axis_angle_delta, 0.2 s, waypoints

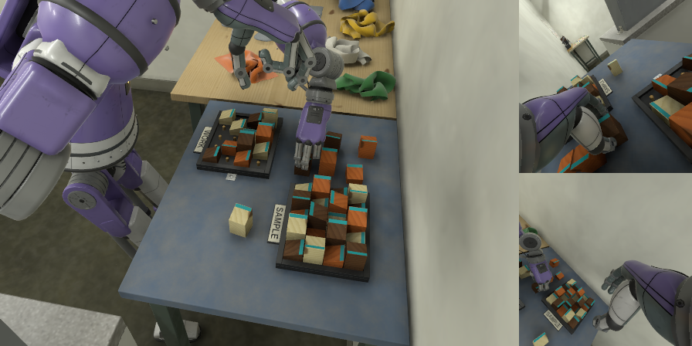R 335 -300 410, 1 0 -100, 100 0 1, 51, tips 15 14 124, 24 80 126, 6 80 125, -10 40 66. L 439 -80 47, 0 0 -100, 29 96 0, 33, tips 15 -22 124, 23 -71 125, 6 -71 125, -10 -40 65. Base. Camera 298 -804 730, 3 70 -71, 100 -5 -1

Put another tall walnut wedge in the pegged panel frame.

right position: 0.0 0.0 0.0; gripper: 5.1; index: 0.0 0.0 0.0; ring: 0.0 0.0 -0.1
left position: -0.7 0.1 1.4; rotation: 0.00 0.00 1.00 0.5; gripper: 1.7; thumb: 0.4 -3.4 -1.3; index: -0.2 1.7 -0.5; middle: -0.1 1.7 -0.7; ring: 0.0 0.0 -0.3
base: 0.0 0.0 0.0
